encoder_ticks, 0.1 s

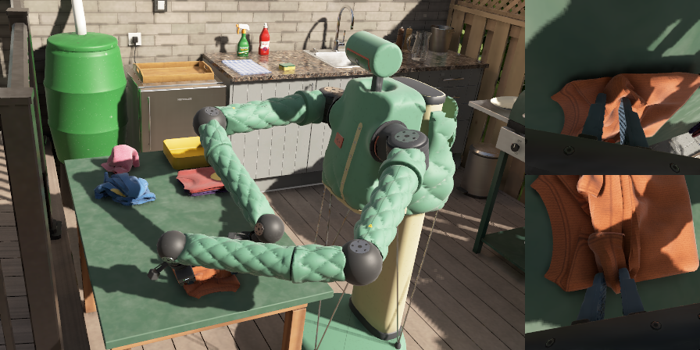R joints 92 -3 -108 94 -107 98 94, 669 222 839, 34 -40 -85, 0 -91 42, 18. L joints 75 44 -83 84 -69 86 -147, 817 222 839, -34 -40 -85, 0 -91 42, 18. Torso joints 625. Base. Camera 1232 1521 1856, -40 -81 -44, -91 41 7
3092,2010,820,3118,828,3168,3119,18,2904,2547,1102,3003,1263,3031,374,18,625,0,0,2048

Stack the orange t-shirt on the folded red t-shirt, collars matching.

3092,2004,822,3110,830,3170,3116,28,2904,2552,1104,3005,1264,3034,372,27,625,0,0,2048
